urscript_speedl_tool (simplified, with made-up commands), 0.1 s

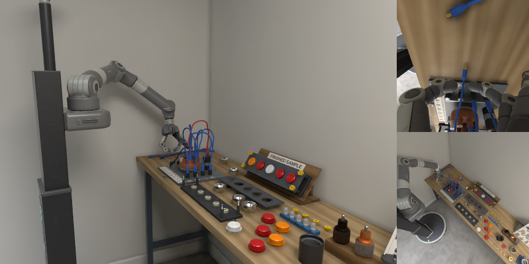R -166 486 1920, 9 98 -18, 89 0 45, 21, tips 0 -23 158, 30 125 157, 0 21 160, -30 125 157. Base. Camera 558, 0 18 98, 100 -1 0

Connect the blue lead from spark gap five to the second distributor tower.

speedl(in_tool([-0.026, 0.024, 0.125, 0.03, -0.05, 0.29]), a=5)
rq_move(221)
set_thumb([0.000, 0.000, 0.000])
set_index([0.000, 0.000, 0.000])
set_middle([0.000, 0.000, 0.000])
set_ring([0.000, 0.000, 0.000])
set_base([0.000, 0.000, 0.00])
